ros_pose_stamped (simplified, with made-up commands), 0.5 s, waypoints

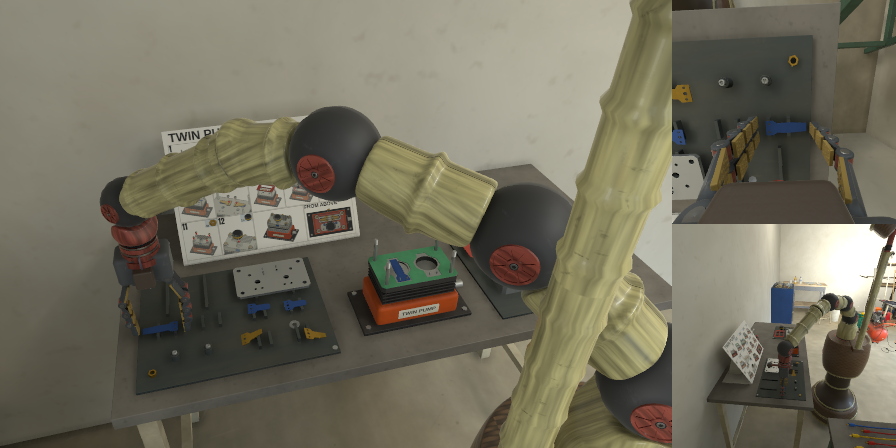R 479 641 834, 0 0 -100, -11 99 0, 82. Base. Camera -275 417 1582, 80 -12 -59, -15 -99 0
pose: {position: {x: 0.4786, y: 0.6406, z: 0.8342}, orientation: {x: -0.054, y: 0.999, z: 0.000, w: 0.001}}
gripper: {position: 0.0820}
base: {forward: 0.0000, left: 0.0000, turn_left: 0.000}

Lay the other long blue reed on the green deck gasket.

pose: {position: {x: 0.4786, y: 0.6406, z: 0.8339}, orientation: {x: -0.054, y: 0.999, z: 0.000, w: 0.001}}
gripper: {position: 0.0610}
base: {forward: 0.0001, left: 0.0000, turn_left: 0.001}
